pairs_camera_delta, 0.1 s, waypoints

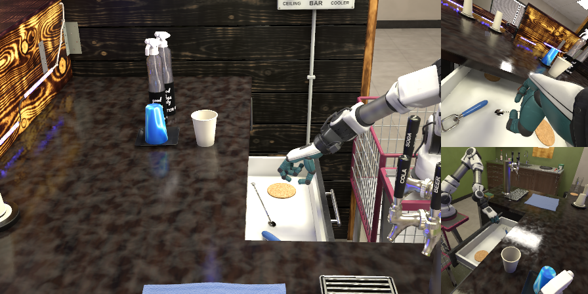R 222 111 1671, -12 93 34, -94 -22 27, 9, tips 17 30 106, 18 64 108, 6 43 74, -10 40 65. Camera 1006, -3 -89 -45

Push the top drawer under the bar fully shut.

position x=+21 y=+4 z=-24 rotation rx=+0.3 ry=+4.2 rz=+2.0 grip=+1 thumb thumb_x=+0 thumb_y=-1 thumb_z=+0 index index_x=+0 index_y=+0 index_z=+0 middle middle_x=+0 middle_y=+0 middle_z=+0 ring ring_x=+0 ring_y=+0 ring_z=+0
